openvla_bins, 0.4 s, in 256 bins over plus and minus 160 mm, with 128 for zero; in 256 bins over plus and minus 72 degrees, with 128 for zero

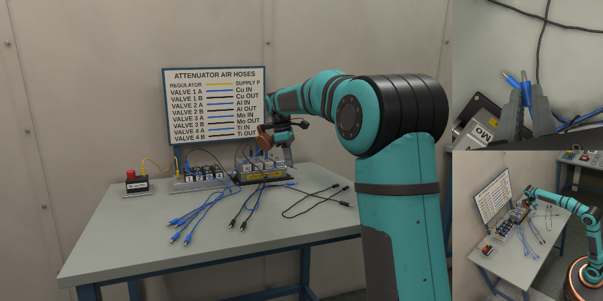R 236 44 957, 22 96 16, -43 24 -87, 11. Camera 380, -4 -97 -24

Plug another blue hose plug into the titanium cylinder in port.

99 109 130 156 145 168 0
